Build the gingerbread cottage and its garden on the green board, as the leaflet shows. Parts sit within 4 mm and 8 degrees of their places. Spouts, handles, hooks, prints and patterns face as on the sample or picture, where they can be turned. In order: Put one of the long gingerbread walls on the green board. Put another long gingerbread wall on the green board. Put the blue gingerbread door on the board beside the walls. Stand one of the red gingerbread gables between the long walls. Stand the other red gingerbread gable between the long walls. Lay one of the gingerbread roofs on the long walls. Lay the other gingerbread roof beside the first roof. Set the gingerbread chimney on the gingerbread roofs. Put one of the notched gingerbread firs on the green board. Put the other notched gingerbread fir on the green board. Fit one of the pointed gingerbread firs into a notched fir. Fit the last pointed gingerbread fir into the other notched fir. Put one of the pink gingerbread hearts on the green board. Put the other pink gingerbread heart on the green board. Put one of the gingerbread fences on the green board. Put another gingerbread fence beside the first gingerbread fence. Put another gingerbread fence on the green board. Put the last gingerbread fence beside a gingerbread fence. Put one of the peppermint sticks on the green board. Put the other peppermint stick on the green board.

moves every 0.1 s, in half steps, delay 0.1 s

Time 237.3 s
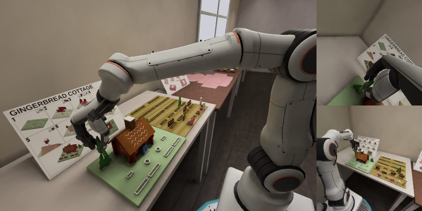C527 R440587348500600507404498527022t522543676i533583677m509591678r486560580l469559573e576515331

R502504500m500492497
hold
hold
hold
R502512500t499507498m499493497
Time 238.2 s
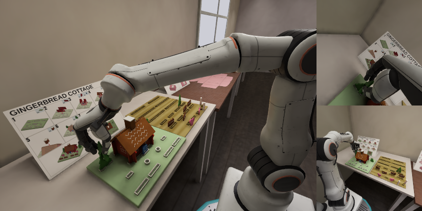C527 R440595347499600508404497528022t522544676i533582677m508591678r485561580l469559573e575516331

R502534502
R502528500
R504520501
R504512501
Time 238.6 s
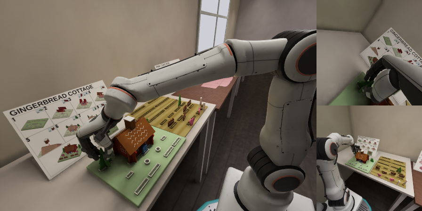C527 R440601348499600508404497528022t522543676i533582677m508591678r485561580l469559573e574516331

R502506500500500502500
R502502500
hold
hold
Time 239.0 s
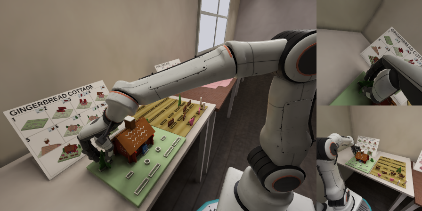C527 R440603347498600508404496528022t522543676i533582677m508591678r485561580l469559573e574516331

Rt499504499m500496499
R502500502t500501500m500499500
Rt500499500i500501500m500501500
Rt500498500i500502500m500502500
Rt500498500i500503500m500503500
R502498500t500497500i500504500m500503500
